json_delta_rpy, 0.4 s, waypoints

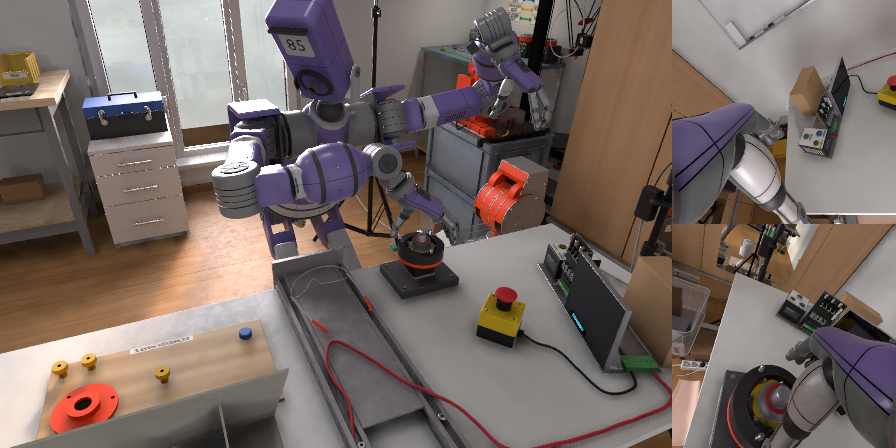R 449 85 123, -7 3 -100, 45 89 0, 96, tips 15 -19 120, 21 109 123, 4 112 122, -12 112 119. L 380 372 335, 0 0 -100, -94 -34 0, 96, tips 15 12 123, 21 -106 124, 4 -106 125, -13 -107 122. Base. Camera 1212 -469 688, -79 35 -50, 41 91 -1

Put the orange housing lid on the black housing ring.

{"right": {"position": {"x": 10.3, "y": -79.7, "z": 43.0}, "rotation": {"roll": 0.1, "pitch": -0.2, "yaw": -8.1}, "thumb": {"thumb_x": 0.0, "thumb_y": 7.6, "thumb_z": 3.6}, "index": {"index_x": 0.1, "index_y": -3.2, "index_z": 1.3}, "middle": {"middle_x": 0.0, "middle_y": -4.9, "middle_z": 2.8}, "ring": {"ring_x": 0.0, "ring_y": -4.4, "ring_z": 2.5}}, "left": {"position": {"x": -0.1, "y": -0.1, "z": 0.1}}, "base": {"forward": 0.1, "left": -0.2, "turn_left": 0.0}}
